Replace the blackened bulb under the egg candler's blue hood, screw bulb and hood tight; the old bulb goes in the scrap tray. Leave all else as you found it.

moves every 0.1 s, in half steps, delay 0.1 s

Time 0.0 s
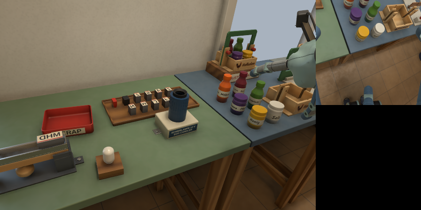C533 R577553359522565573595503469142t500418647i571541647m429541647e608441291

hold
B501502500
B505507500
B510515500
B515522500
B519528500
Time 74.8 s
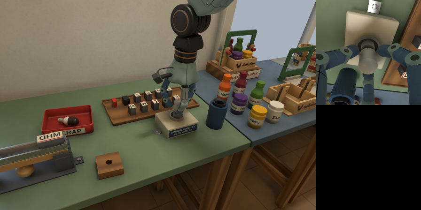C533 R520593390500600501470499595033t500475646i521513647m479512647e561469343

R500500500499390499500
R500500500501392499500
R500500500501390499500
R500500500500390500500
R500500500500390500500
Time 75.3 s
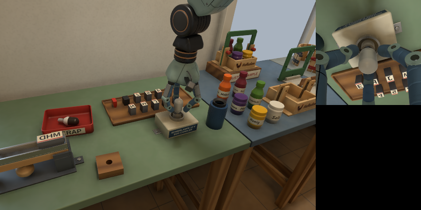C533 R520593390500600500403500522033t500475646i521513647m479512647e561470343

R500500500501392499500
R500500500501390499500
R500500500500392500500
R500500500500390500500
R500500500501394499500t500504500i496497500m504497500
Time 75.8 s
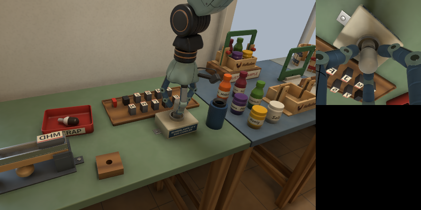C533 R520593390500600500423500436033t500475646i521513647m479512647e561470343

R500500500501414499500
R500500500500440500500t500504500i496497500m504497500
R500500500500468500500t500504500i495497500m504497500
Rt500504501i500499500m505498500
R500500500500498500500t500503499i495496497m505498498
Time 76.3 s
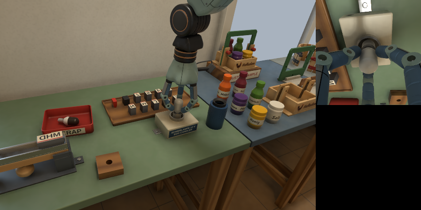C533 R520593390500600500481500402025t500480646i517511647m483510647e561470343

Rt500509495i486491492m513493492
Rt500511493i483490490m516491490
R500500500500508500500i484490491m515492491
R500500500500546500500t500510495i485491492
R499500499500586500500m514492492
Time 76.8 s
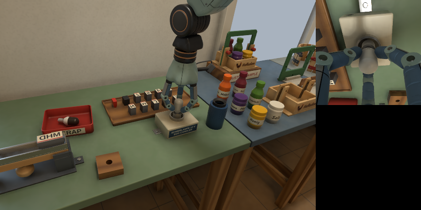C533 R520593390500600500475500403021t500481645i516509646m485509646e561470343

R500500500500604500500t500511495i484491491m515491492
R499500501500608500500t500513494i481490490m517490490
R499500501499610501500t500515493i480489488m519489489
R500498500499608501500t500516493i479488488m520489488
R500498500500608500500i479489488
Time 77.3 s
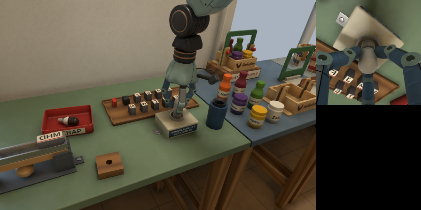C533 R520593390500600500410500457021t500480646i516509646m485508646e561470343

R500500500500608500500
R500500500500610500500
R500500500500610500500
R500500500499608501500
R500500500500610503500
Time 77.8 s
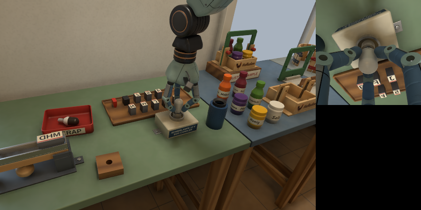C533 R520594390500600500416500555021t500481646i516509646m485509646e561470343

R500500500501610501500
R500500500500610500500
R500500500499608501500
R500500500499610501500
R500500500500610500500
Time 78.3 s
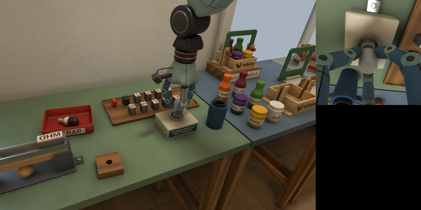C533 R521594390500600500514500599021t500481646i516509646m485509646e561470343

R500500500500610500500
R500500500500608500500
R500500500500604500500
R500500500500588500500
R500500500501562501500
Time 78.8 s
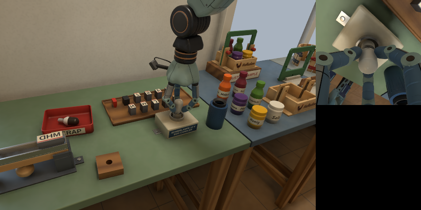C533 R521594390500600500587500549021t500481646i516509646m485509646e561470343

R500500500501550501500
R500498500500542500500t500514493i481489489m517489489
R499498501500534500500t500511495i485492493m513491493
R499500501500526500500
R500500500500514500500i485491492m515491492
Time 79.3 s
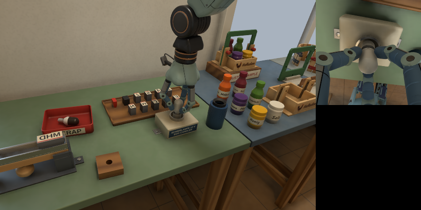C533 R521594390500600500600500502021t500481646i516510646m484509646e561470343

Rt500513494i483489490m517490490
Rt500511495i486491492m514492492
R500500500500500500500
R500500500500504500500
R500500500500516500500
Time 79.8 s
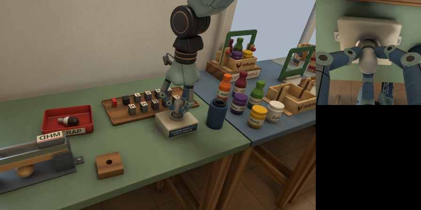C533 R521594390500600500600500496021t500481646i516509646m484509646e561470343

R497500500500528500500
R497500500500536500500
R497500500500534500500i484491492m515490492
R499500501500522500500t500513494i482490490m517489490
Rt500515493i480488488m519488489
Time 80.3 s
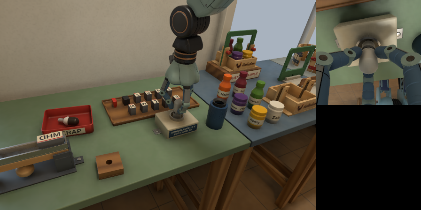C533 R520594390500600500596500471021t500481646i516510646m484509646e561470343

Rt500516492i479488487m520487487
hold
R499498499499502501500
R499498499499514501500
R499500501500528500500
R499500501500536500500
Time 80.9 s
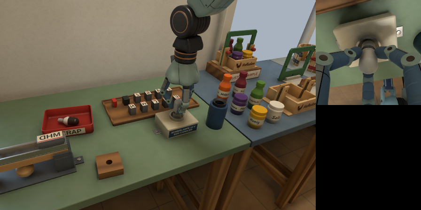C533 R520594390500600500593500463021t500481646i516510646m484509646e561470343

R499498499500536500500
R499498499500522500500
hold
hold
R499500501501500501500t500512494i484490491m515491491
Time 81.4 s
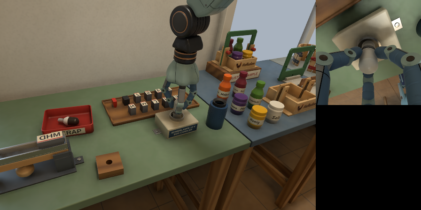C533 R520594390500600500583500445021t500481646i516510646m485509646e561470343

R499500501501502501500t500504499i494496498m505497498
R500500500500502500500t500499500i501500500m499500500
R499500501500494500500t500497500i503501500m497501500
R499500501500458500500t500496500i503502500m497501500
R500500500500418500500t500497500
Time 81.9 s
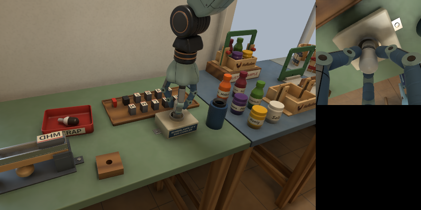C533 R520594390500600500584500445025t500479646i518511647m482510646e561470343

R501500499500400500500t500499500
R500500500501400499500t500504501i496497500m504498500
R500500500501420499500t500504501
R500500500500442500500t500504500i495497500m504498500
R501500501500468500500t500506500i499499500m500501500
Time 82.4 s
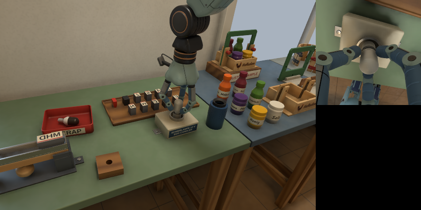C533 R520594390500600500596500528025t500480647i518511647m482509647e561470343

R501502501500494500500t500502499i497498498m503500499
R500502500500520500500t500508497i490493495m512495495
R500502500500538500500t500514493i482489490m520490490
R500500500500546500500t500518491i477487486m523487486
R500500500499546501500
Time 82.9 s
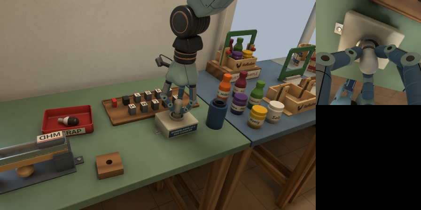C533 R520594390500600500598500522021t500482647i517509647m483509647e561470343

R500500500500528500500t500517491
R500500500500510500500
hold
hold
R501500501500514500500
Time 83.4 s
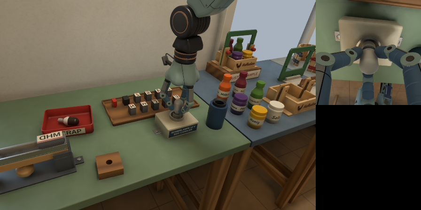C533 R520594390500600500600500500021t500482646i516509647m484509646e561470343

R501500501500530500500
R501500501500538500500
R500500500500536500500
R500500500500520500500
R501500501500506500500
